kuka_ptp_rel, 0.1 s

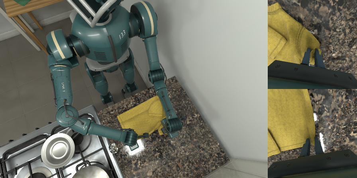R joints 83 17 -108 68 -89 69 -39, 542 -96 155, 1 0 -100, 100 0 1, 16. L joints 47 -6 -11 56 4 -103 103, 580 127 155, 1 1 -100, 100 -1 1, 15. Torso joints 478. Base. Camera 568 -106 1124, -31 16 -94, 43 90 2

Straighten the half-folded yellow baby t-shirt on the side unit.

R: PTP_REL {A1 0.04, A2 0.02, A3 0.04, A4 0.00, A5 0.05, A6 0.06, A7 0.17}
R: GRIP(11.8)
L: PTP_REL {A1 -0.12, A2 0.01, A3 -0.02, A4 0.11, A5 -0.02, A6 0.10, A7 0.00}
L: GRIP(11.3)
